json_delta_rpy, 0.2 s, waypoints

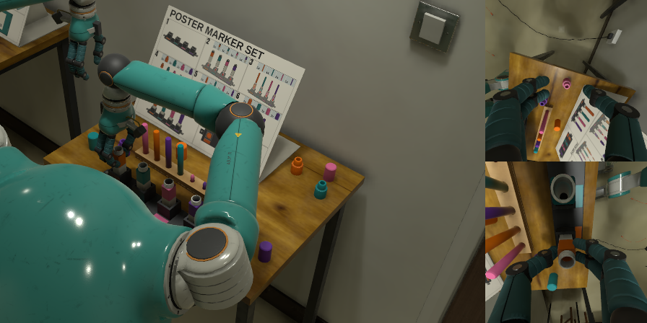R 411 189 87, -1 3 -100, -99 16 2, 19, tips 0 -18 145, 12 18 146, -12 18 146. L 566 384 172, 0 0 -100, 100 8 0, 51, tips 0 35 145, 12 -33 147, -12 -34 147. Base. Camera -436 -502 1069, 67 30 -67, 47 -88 7

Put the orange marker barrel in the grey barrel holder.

{"right": {"position": {"x": 0.0, "y": 0.0, "z": -3.7}, "grip": 0.03, "thumb": {"thumb_x": 0.0, "thumb_y": 11.8, "thumb_z": -4.5}, "index": {"index_x": 0.0, "index_y": -10.1, "index_z": -3.7}, "middle": {"middle_x": 0.0, "middle_y": -10.1, "middle_z": -3.7}}, "left": {"thumb": {"thumb_x": 0.0, "thumb_y": -0.6, "thumb_z": -0.1}, "index": {"index_x": 0.0, "index_y": -0.1, "index_z": -0.1}, "middle": {"middle_x": 0.0, "middle_y": -0.1, "middle_z": -0.1}}, "base": {"forward": -0.2, "left": -0.1, "turn_left": 0.0}}
